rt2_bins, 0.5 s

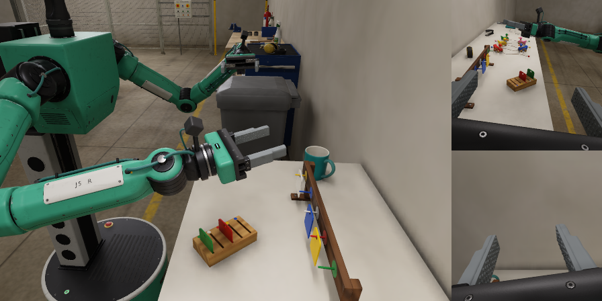R 713 -453 301, 92 35 17, 37 -93 -10, 67. L 632 83 323, -1 -100 -7, -100 1 -6, 110. Camera 664 -964 550, -7 88 -47, 100 8 0

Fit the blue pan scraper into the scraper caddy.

0 147 135 101 119 168 155 101 128 128 128 128 128 128 0
